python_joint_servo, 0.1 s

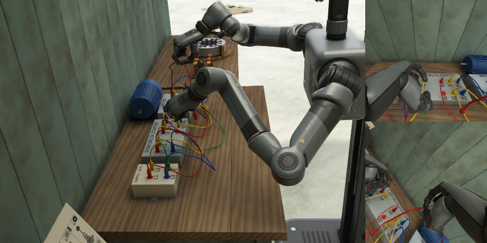R joints 70 52 -43 122 49 -88 52, 579 -44 306, 27 -2 -96, 91 35 24, 0, tips 18 37 108, 24 52 110, 6 45 63, -14 43 56. L joints 33 46 -22 126 45 -84 86, 577 108 182, 7 -58 -81, -95 -30 13, 13, tips 17 -26 107, 26 -67 109, 6 -44 75, -13 -40 67. Torso joints 584. Base. Camera 361 1353 814, 15 -87 -47, -99 -12 -10
right.servo_j([1.213, 0.907, -0.746, 2.133, 0.863, -1.536, 0.908])
right.gripper.move(0.000)
right.move_thumb(0.018, 0.037, 0.108)
right.move_index(0.024, 0.052, 0.110)
right.move_middle(0.006, 0.045, 0.063)
right.move_ring(-0.014, 0.043, 0.056)
left.servo_j([0.568, 0.808, -0.390, 2.206, 0.781, -1.461, 1.503])
left.gripper.move(0.013)
left.move_thumb(0.017, -0.026, 0.107)
left.move_index(0.026, -0.067, 0.109)
left.move_middle(0.006, -0.044, 0.075)
left.move_ring(-0.013, -0.040, 0.067)
torso.move(0.584)
base.move(0.000, 0.000, 0.000)

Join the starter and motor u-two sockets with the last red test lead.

right.move_thumb(0.019, 0.047, 0.103)
right.move_index(0.023, 0.042, 0.103)
right.move_ring(-0.013, 0.043, 0.056)
left.move_thumb(0.018, -0.026, 0.107)
left.move_index(0.026, -0.066, 0.109)
left.move_middle(0.006, -0.043, 0.075)
